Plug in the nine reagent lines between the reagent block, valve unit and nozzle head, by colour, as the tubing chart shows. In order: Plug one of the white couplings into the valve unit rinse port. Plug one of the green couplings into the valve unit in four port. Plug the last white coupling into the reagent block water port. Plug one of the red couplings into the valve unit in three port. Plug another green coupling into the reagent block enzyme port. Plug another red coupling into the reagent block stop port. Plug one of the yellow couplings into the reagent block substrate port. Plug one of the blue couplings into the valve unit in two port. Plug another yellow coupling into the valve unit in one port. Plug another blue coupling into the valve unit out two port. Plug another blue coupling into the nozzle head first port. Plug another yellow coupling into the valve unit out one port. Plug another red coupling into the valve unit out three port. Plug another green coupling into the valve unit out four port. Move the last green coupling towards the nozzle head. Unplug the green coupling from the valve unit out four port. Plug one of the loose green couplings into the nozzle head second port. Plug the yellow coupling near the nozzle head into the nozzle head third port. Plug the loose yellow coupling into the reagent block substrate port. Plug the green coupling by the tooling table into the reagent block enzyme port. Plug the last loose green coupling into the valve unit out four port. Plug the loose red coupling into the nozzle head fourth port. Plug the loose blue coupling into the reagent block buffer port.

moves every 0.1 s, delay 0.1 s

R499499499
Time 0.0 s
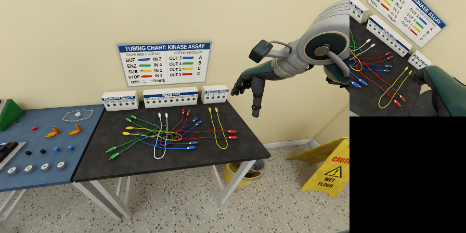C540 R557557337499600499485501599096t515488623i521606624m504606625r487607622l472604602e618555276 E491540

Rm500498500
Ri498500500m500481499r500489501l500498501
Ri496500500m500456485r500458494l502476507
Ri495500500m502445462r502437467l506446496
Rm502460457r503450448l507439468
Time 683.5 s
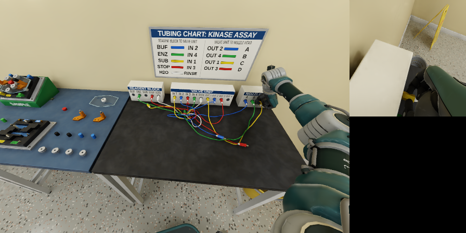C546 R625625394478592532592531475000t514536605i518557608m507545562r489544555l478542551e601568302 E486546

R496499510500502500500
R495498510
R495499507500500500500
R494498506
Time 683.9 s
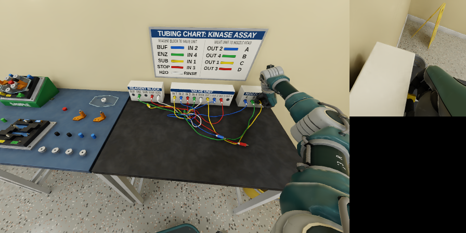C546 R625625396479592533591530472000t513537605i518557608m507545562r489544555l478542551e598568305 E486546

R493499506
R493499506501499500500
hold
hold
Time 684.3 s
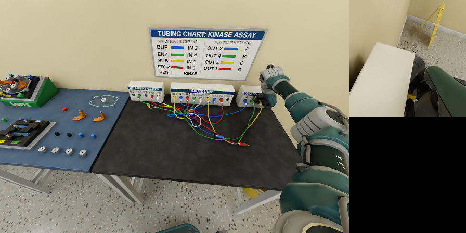C546 R625625396480592533591530472000t513537605i518557608m507545562r489544555l478542551e598568304 E486546

hold
hold
hold
hold
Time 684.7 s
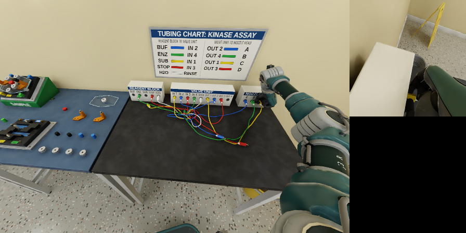C546 R625625396480592533591530472000t513537605i518557608m507545562r489544555l478542551e598568304 E486546

hold
hold
hold
hold
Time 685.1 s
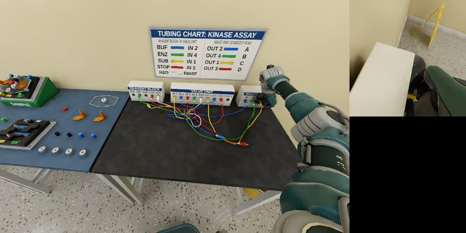C546 R625625396480592533591530472000t513537605i518558608m507545562r489544555l478542551e598568304 E486546

hold
hold
hold
hold
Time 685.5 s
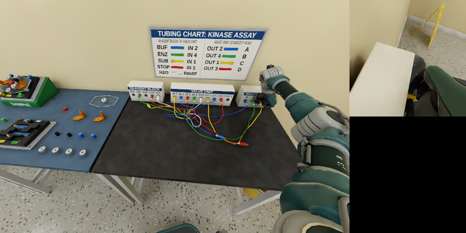C546 R625625396480592533591530472000t513537605i518558608m507545562r489544555l478542551e598568304 E486546

hold
hold
hold
hold
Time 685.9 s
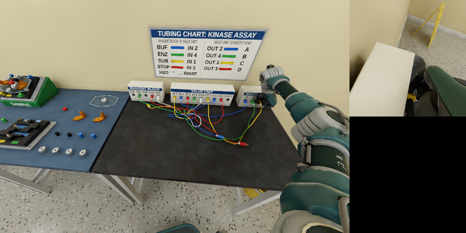C546 R625625396480592533591530472000t513537605i518558608m507545562r489544555l478542551e598568304 E486546

hold
hold
hold
hold
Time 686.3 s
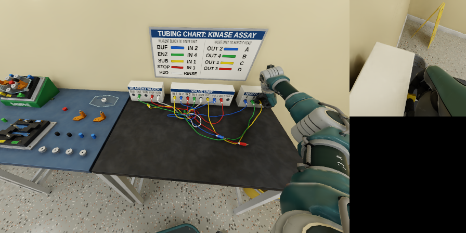C546 R625625396480592533591530472000t513537605i518558608m507545562r489544555l478542551e598568304 E486546

hold
hold
hold
hold
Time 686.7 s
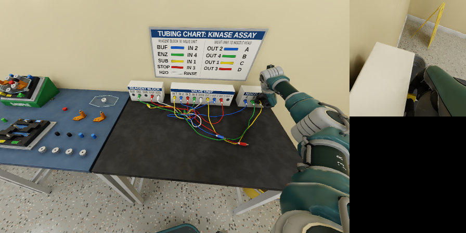C546 R625625396480592533591530472000t513537605i518558608m507545562r489544555l478542551e598568304 E486546

R492499504t504511495i502488494
R492499501t500501500i500498500
Rt500499500i500499500
R493499502t500498500i500499499
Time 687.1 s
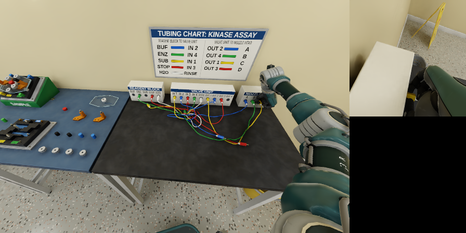C546 R624625395479592534591531472001t513537605i518561609m507545562r489544555l478542551e599568303 E486546

Rt500496501i500499499
Ri501499499
Rt501494501i500502499m500499504r500499502l500499501
R496497499t503494501i500501498m500499506r500498506l501497503
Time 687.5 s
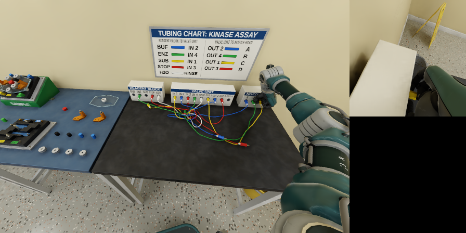C546 R624624395479592533591531472007t513533605i518565609m507545563r489543556l478542551e599568303 E486546

R498492495t505493501m500500506r500498504l501498506
R499486490t505494501m500500506r500498506l501499504
R495478482499500500500t502499501m500499505r500500504l500500502
R486474477498500501500t500502500i500496498m500499504l500500502
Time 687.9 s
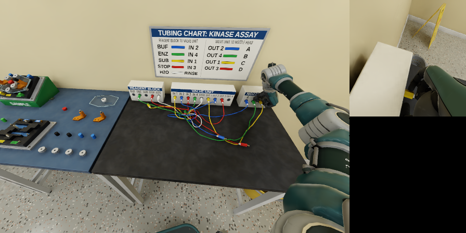C546 R623620392479592533591531473014t518526606i517567608m507544572r490541563l478540556e603566298 E486546

R467476478495500503500r500500502
R449482482492500504500i500499501
R438487484490499504500t500501500i500500501m500500501l501500502
R436490484490499504500r500499501
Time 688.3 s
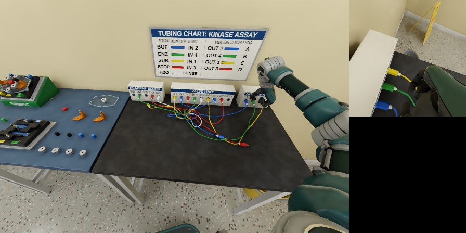C546 R604612384475594524590532470010t518529606i518564608m507543574r490541565l478540558e605564297 E486546

R436492483490499505500
R435494482490499505500r500500501l500499501e485499517
R434498483490499506500e483495519
R435500483489499506500e481490520
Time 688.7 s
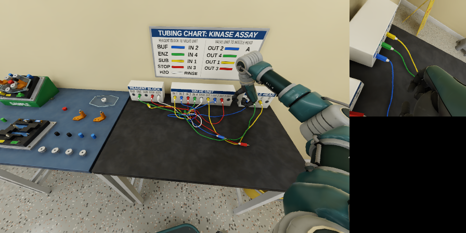C546 R577609377468594511588534467009t518529606i518564608m507543574r490540566l478539560e600563303 E486546

R435503483489499505500e480486519
R435505483490499505500e478482520
R436508483491499506500
R437510484491499506500
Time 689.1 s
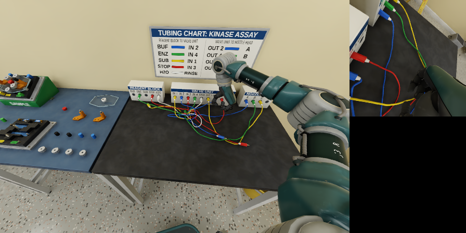C546 R550611370461592498586536463009t518529606i518564608m507543574r490540566l478539560e591558311 E486546

R437514484490499506500e470488521
R439516484491499505500e468487520
R444515485493500505500e469501517
R450517486493499505500e470512515
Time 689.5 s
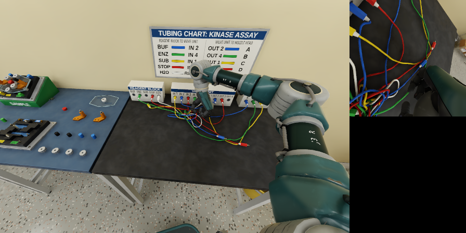C546 R524618363455588485584537460009t518529606i518564608m507543574r490540566l478539560e578557319 E486546

R462513490495499504500
R473510493496500503500
R486504495498500502500
R495501497
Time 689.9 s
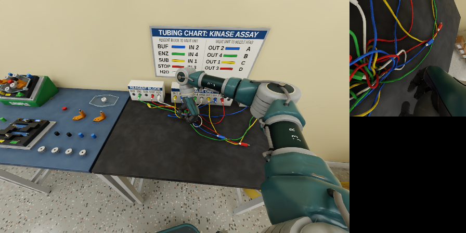C546 R512622360451585480582538458009t518529606i518564608m507543574r490540566l478539560e571560322 E486546

hold
hold
R502498498498493497500
R505496496496486494500e488491504
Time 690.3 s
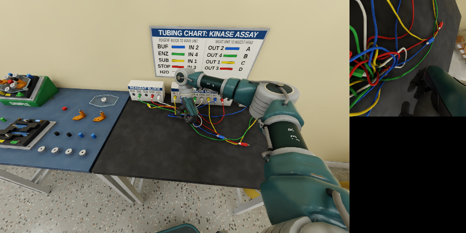C546 R512622360453585477584536461009t518529606i518564608m507543574r490540566l478539560e570559322 E486546

R507495494496480492500
R509495493496477491500
R509497494496476490500
R508498495497477489500
